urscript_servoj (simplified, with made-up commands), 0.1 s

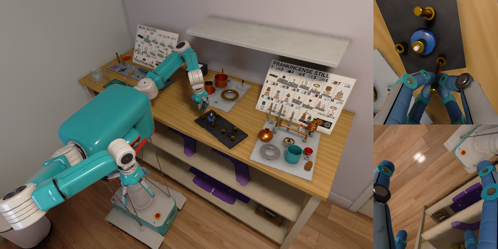R joints 120 75 -87 122 -58 87 159, 354 -223 1030, 0 0 -100, 0 100 0, 126, tips 0 -73 123, 72 0 123, 0 72 123, -72 0 123. L joints 90 99 -70 133 -77 91 -28, 344 374 962, 9 13 -99, 14 -98 -11, 5, tips 0 8 122, 9 0 123, 0 -10 122, -9 0 123. Torso joints 342. Base. Camera 795 -503 1798, -39 60 -70, 87 48 -8
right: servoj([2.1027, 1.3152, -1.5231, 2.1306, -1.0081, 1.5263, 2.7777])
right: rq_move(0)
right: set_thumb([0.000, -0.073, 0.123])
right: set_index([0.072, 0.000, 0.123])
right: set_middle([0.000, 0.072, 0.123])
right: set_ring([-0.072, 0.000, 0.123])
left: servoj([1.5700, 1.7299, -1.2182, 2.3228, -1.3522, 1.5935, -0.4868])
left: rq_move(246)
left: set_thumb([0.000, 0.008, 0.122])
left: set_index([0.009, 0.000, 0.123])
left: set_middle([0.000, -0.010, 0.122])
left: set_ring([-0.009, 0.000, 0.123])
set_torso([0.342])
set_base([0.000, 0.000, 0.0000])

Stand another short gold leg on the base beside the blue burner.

left: servoj([1.5665, 1.7158, -1.2214, 2.3152, -1.3507, 1.5998, -0.4832])
left: rq_move(255)
left: set_thumb([0.000, 0.000, 0.118])
left: set_index([-0.005, 0.000, 0.115])
left: set_middle([0.000, 0.002, 0.116])
left: set_ring([0.005, 0.000, 0.115])
